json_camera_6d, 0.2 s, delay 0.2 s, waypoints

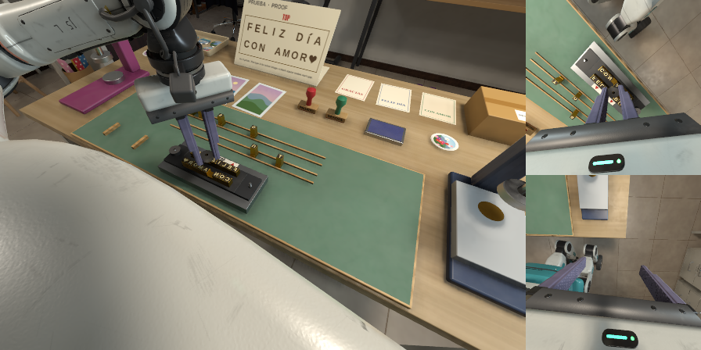R 390 164 45, 0 60 80, 82 46 -35, 128. L -114 -41 435, -1 60 80, -89 36 -28, 25. Base. Head 35 53. Camera 1174, 0 -60 -80
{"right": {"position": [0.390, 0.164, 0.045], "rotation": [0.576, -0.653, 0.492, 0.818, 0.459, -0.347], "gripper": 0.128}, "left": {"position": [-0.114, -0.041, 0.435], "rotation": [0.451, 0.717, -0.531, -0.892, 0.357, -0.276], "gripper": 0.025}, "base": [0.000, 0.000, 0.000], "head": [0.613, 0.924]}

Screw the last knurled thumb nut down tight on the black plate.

{"right": {"position": [0.390, 0.164, 0.045], "rotation": [0.575, -0.653, 0.493, 0.818, 0.459, -0.346], "gripper": 0.128}, "left": {"position": [-0.044, -0.011, 0.425], "rotation": [0.733, 0.542, -0.410, -0.680, 0.585, -0.443], "gripper": 0.000}, "base": [0.000, 0.000, 0.000], "head": [0.612, 0.924]}
